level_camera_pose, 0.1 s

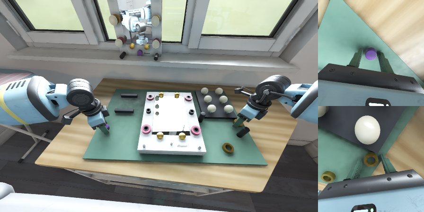R 389 432 290, 1 100 0, 79 -1 62, 55. L -253 433 263, 0 100 0, -47 0 88, 47. Base. Camera 457, 0 74 67, 100 0 0
R597608323501600500579499562055 L437608316500600500453500588047 B500500500

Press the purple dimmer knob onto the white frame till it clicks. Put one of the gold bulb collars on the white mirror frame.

R597608322500600500579500562033 L437608316500600500453500588021
